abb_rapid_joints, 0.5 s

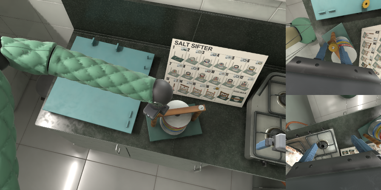R joints 102 82 -102 131 -89 89 -131, 548 -424 304, 0 0 -100, 0 100 0, 110. L joints 100 31 -110 120 89 -73 -26, 614 18 217, 0 1 -100, 92 -40 0, 40. Torso joints 803. Camera 333 3 1088, 37 9 -93, 24 -97 0
T_ROB_R: MoveAbsJ [102.1,81.8,-102.2,131.0,-89.2,88.6,-130.9], vmax, fine, tool0;
T_ROB_R: g_MoveTo 110.0;
T_ROB_L: MoveAbsJ [99.7,31.2,-110.4,120.2,88.8,-73.1,-25.9], vmax, fine, tool0;
T_ROB_L: g_MoveTo 40.0;
Set_torso [802.8];

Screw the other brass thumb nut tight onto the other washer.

T_ROB_R: MoveAbsJ [102.1,81.7,-102.2,130.9,-89.2,88.6,-130.9], vmax, fine, tool0;
T_ROB_L: MoveAbsJ [100.7,34.5,-110.2,114.5,91.8,-73.8,-21.5], vmax, fine, tool0;
T_ROB_L: g_MoveTo 48.0;
